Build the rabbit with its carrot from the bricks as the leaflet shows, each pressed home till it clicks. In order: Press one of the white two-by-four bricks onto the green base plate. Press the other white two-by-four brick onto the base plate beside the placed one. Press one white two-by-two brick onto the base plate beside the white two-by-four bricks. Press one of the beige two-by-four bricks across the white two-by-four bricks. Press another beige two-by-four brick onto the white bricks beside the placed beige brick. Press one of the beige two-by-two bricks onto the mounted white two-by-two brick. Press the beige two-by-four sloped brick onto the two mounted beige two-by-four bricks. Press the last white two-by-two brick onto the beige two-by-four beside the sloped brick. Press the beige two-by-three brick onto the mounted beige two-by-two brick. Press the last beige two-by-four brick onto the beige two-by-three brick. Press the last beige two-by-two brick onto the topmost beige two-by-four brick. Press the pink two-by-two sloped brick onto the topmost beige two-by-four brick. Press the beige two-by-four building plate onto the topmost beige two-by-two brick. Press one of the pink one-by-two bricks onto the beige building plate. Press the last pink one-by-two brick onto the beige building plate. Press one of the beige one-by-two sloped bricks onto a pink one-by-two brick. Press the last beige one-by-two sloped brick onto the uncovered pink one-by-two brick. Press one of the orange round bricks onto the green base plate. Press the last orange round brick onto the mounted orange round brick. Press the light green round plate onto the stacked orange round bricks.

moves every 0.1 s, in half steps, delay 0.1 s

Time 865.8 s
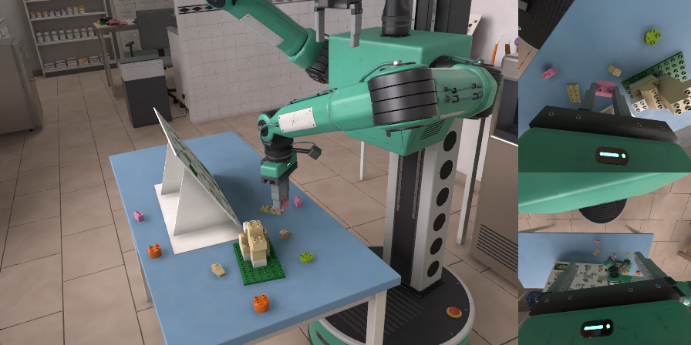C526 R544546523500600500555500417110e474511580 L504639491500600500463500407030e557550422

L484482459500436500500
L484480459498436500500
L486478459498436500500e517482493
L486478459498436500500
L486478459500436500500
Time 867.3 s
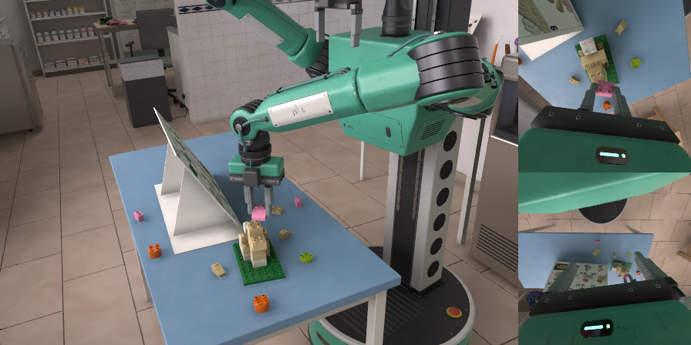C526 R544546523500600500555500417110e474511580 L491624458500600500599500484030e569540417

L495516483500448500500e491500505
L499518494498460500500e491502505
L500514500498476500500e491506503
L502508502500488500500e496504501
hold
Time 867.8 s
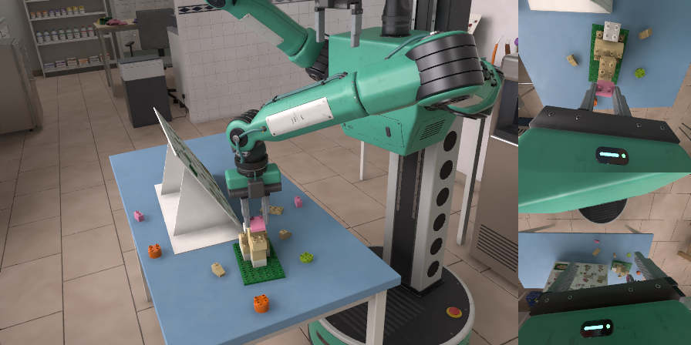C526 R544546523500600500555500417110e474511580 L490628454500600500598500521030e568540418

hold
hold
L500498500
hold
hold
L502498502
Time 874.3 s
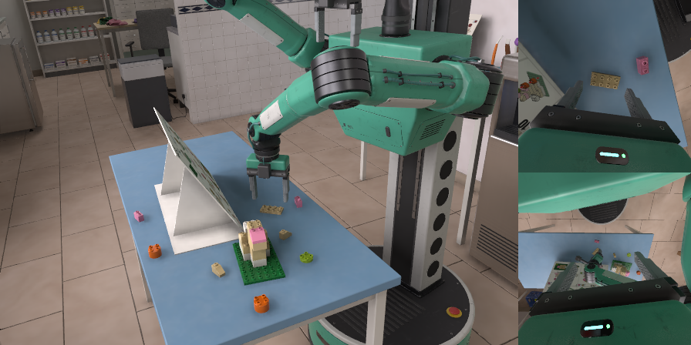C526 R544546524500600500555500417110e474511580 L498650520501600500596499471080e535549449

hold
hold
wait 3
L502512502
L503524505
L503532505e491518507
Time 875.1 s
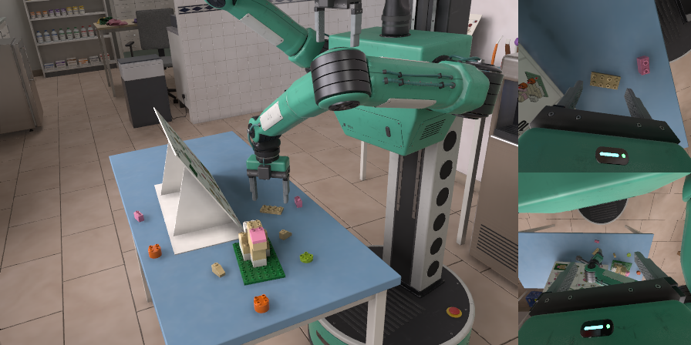C526 R544546524500600500555500417110e474511580 L498653520501600500596499471080e534551450

L502532500e493514505
L502528498500502502500
L502518500
L502510500
hold
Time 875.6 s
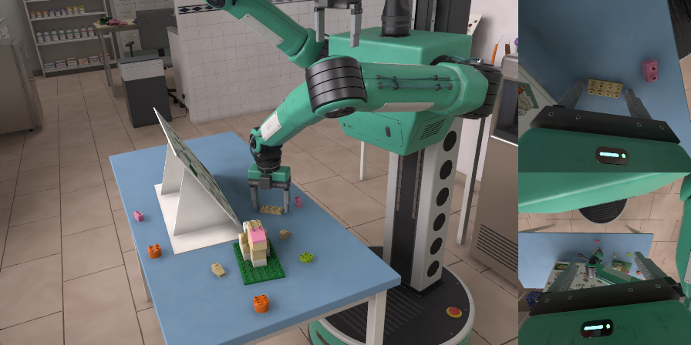C526 R544546524500600500555500417110e474511580 L498659520500600500595500470080e532554451

hold
L502498500500498500460
L502498500500498500460
L502498500500500500460
L502498500500500500490
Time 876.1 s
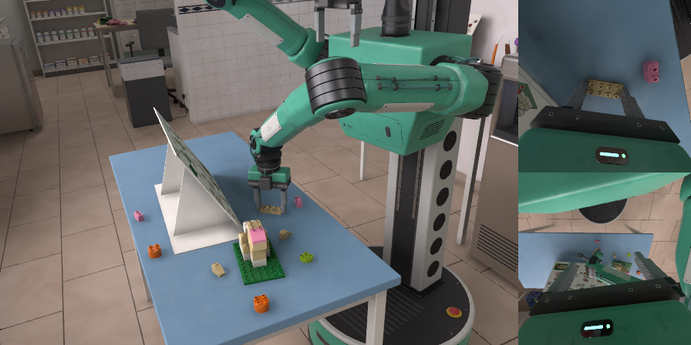C526 R544546524500600500555500417110e474511580 L498659520500600500595500470063e532554451

L502498500500500500490
L502498500500500500490
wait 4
L502482500
L500466498
L500448498500496500500
L501438492500492500500
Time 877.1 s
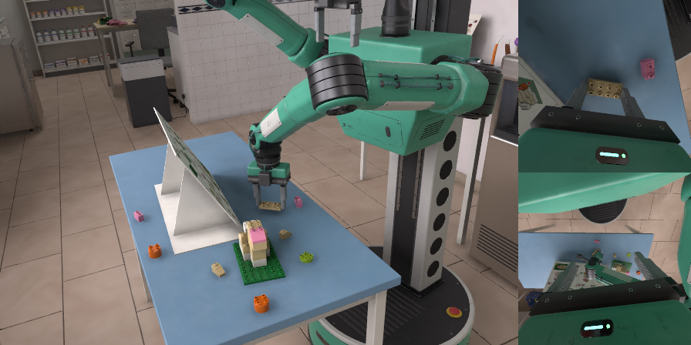C526 R544546524501600500555500417110e474511580 L498653520500600500596500471063e534550450

L495434467500486500500e529458472
L489438438500480500500
L486444409500478500500
L484450394500476500500
L482448390500476500500
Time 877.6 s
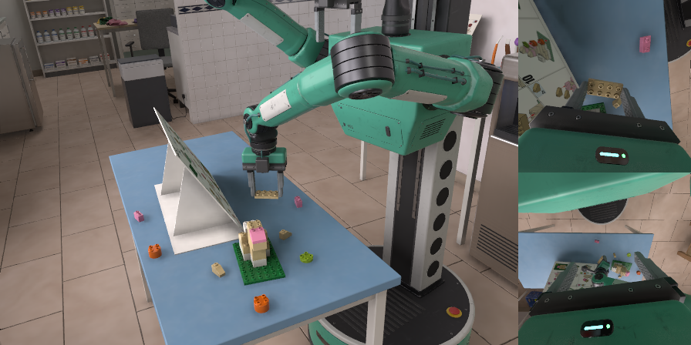C526 R544546523501600500555500417110e474511580 L494636499500600500600500491063e546541437

L480442390498476500500e561476447
L482438394498476500500e557476456
L483438398500476500500e555480460
L483452400500478500500e546492465
L484470406498478500500e535500473
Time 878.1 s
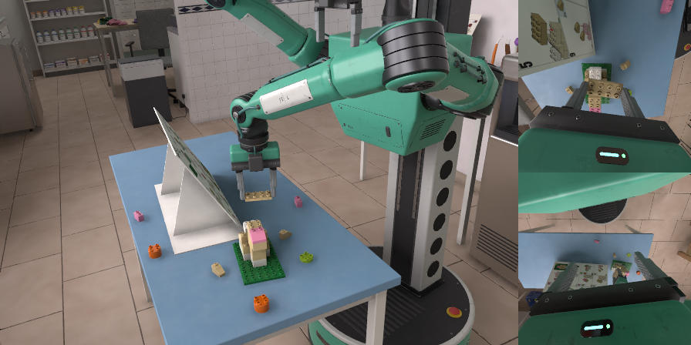C526 R544546524500600500555500417110e474511580 L490622474500600501599500510063e561536424

L489498429498480500500e519510481
L493514454498484500500e508514487
L497520477e499514494
L499516494500496500500e496508499
L500508502e496504501
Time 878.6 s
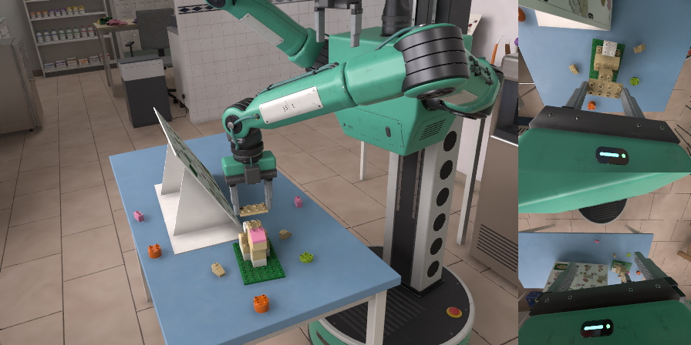C526 R544546523500600500555500417110e474511580 L488625463501600500598499522063e564538421

Le498504500
L502498502
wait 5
L502498502
hold
hold
L500498502
hold
hold
hold
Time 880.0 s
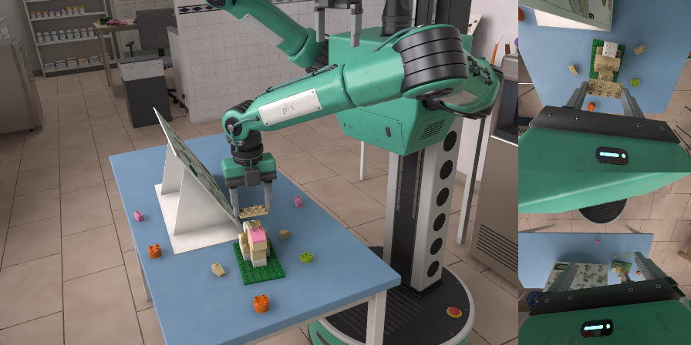C526 R544546523500600500555500417110e474511580 L488625463500600500597500522063e564538421

L501510504
L501522506
L501528504
L502524500
L504518499
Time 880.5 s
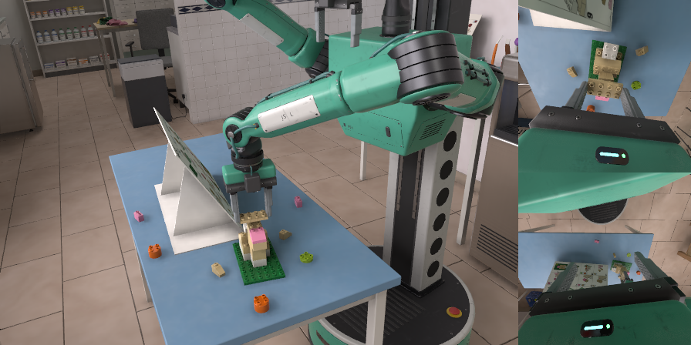C526 R544546523500600500555500417110e474511580 L487631463501600500597499522063e562541421

L505510497
L502504498
L502500500
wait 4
L502500502
L502504502
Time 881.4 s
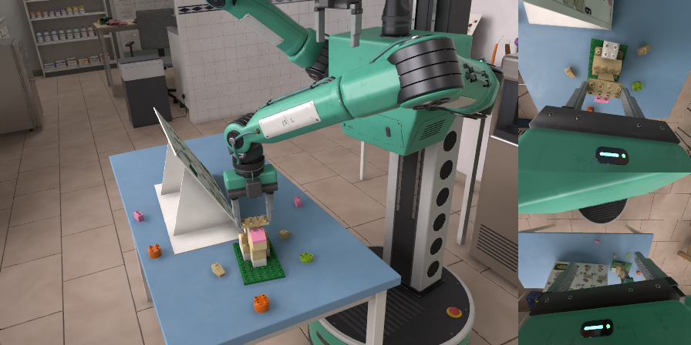C526 R544546523500600500555500417110e474511580 L488632463500600500597500522063e562542421

L502510502
L502512502
L502514502
hold
hold
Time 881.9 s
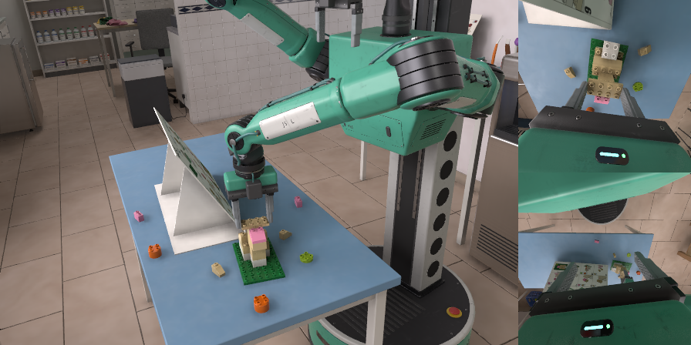C526 R544546523500600500555500417110e474511580 L488633463500600500597500522063e562543421

hold
hold
hold
L502504500
L502498500500500500511
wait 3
L502494502
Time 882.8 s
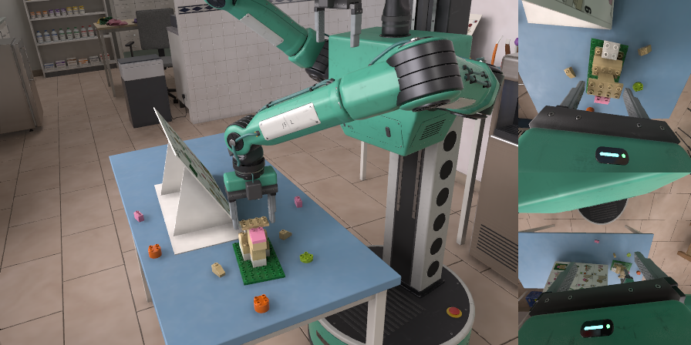C526 R544546523500600500555500417110e474511580 L488633463500600500597500522074e562543421

L500482502
L500468502500502500500e503484505
L501452504500508500500e507476505
L506444513500516500475
L520458540500534500500
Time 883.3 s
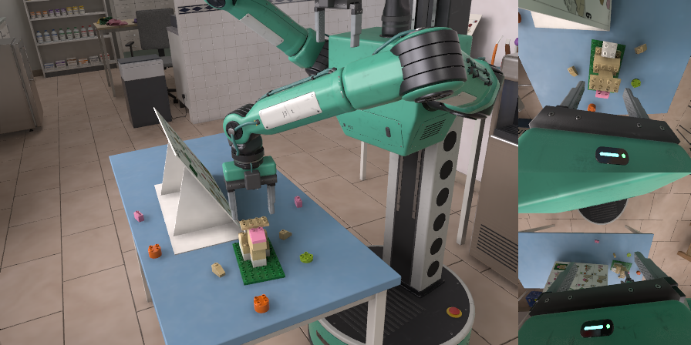C526 R544546523500600500555500417110e474511580 L488624464500600500599500517061e564538421

L532480570500552500500
L543506592500562500500e479500515
L547526600500564500500e471506520
L549540603500564500500e460516524
L547546600502562500500e455522528
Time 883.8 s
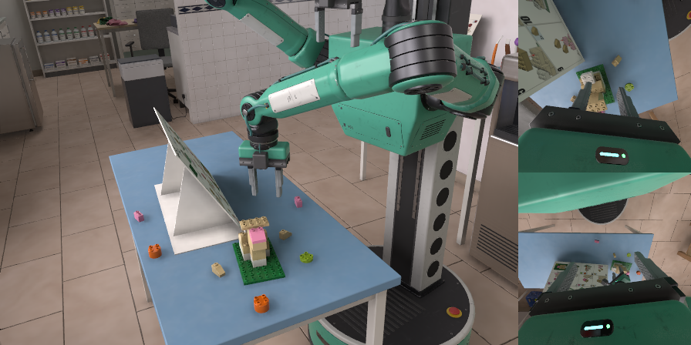C526 R544546524500600500555500417110e474511580 L499627487500600499593500463049e559538426

L547546600502562500500
L549542601500562500500
L549536603500562500500
L549534603502562500500e443524556
L546532594502562500500e447522559
